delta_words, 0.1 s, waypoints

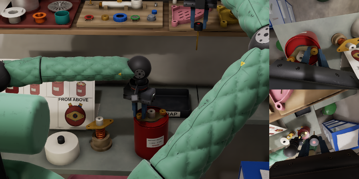R 212 656 1344, -1 100 0, 98 1 -17, 30. L 1 992 1268, 0 100 0, -91 0 41, 24. Camera 1182, -1 57 82, 100 2 0

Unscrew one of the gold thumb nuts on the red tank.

R right 1 tipaway 0 close 30 L left 1 down 1 near 2 ccw 39 close 24
